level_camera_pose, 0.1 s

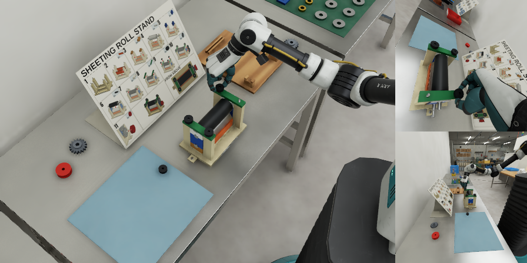R 66 1084 929, 1 100 0, -93 1 -38, 9, tips 12 30 123, 16 66 125, 7 43 70, -10 40 62, -21 39 56. Base. Camera 1233, 0 82 57, 100 0 0
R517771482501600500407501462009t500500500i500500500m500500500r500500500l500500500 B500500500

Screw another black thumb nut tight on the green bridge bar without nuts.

R517771482500600500400500506000t506519494i503480493m500500498r500500497l500500498
